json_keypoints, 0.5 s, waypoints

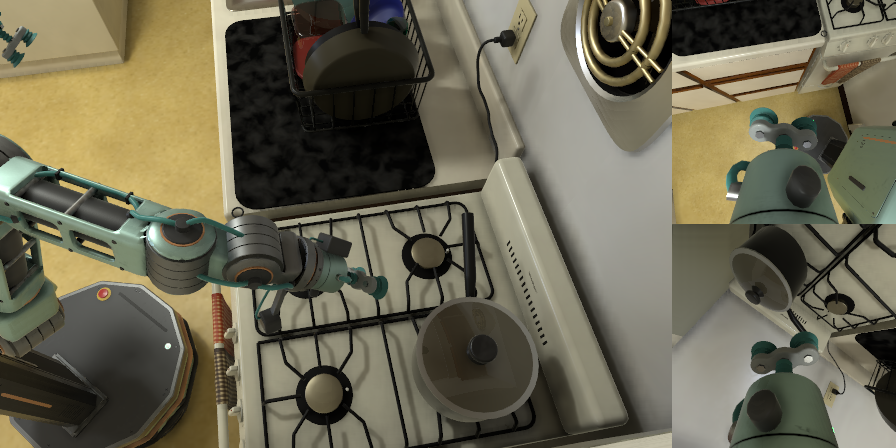R 411 -722 271, 48 -59 -65, 10 77 -63, 40. L 418 38 282, 28 -48 -83, -93 -36 -11, 40. Camera 190 -834 911, 37 28 -88, 58 -81 -1
{"right": {"points": [354.0, -651.6, 349.0, 408.5, -745.4, 289.5, 414.5, -699.0, 252.0]}, "left": {"points": [384.1, 95.6, 382.1, 390.3, 27.4, 279.1, 445.9, 49.0, 285.6]}}

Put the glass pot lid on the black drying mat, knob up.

{"right": {"points": [349.6, -704.5, 311.1, 379.9, -808.9, 252.1, 422.9, -770.1, 236.2]}, "left": {"points": [384.2, 95.7, 382.2, 390.4, 27.5, 279.1, 446.0, 49.1, 285.6]}}
